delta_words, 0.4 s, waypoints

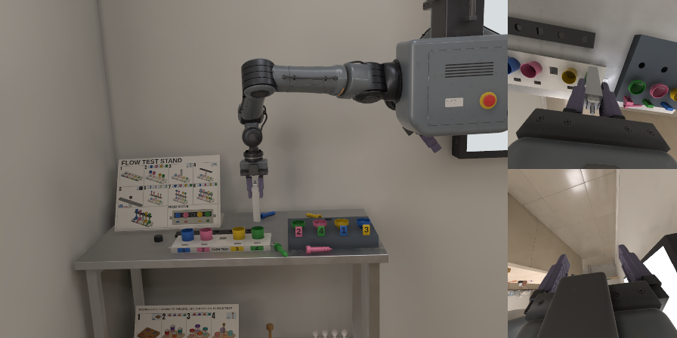R 607 296 1666, 57 81 -10, 16 0 99, 94. L -17 437 1665, 0 100 0, 100 0 -7, 28. Camera 606, -1 20 98, 100 5 0

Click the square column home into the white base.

R right 0 tipaway 0 L left 92 down 8 near 22 tipaway 0 close 28
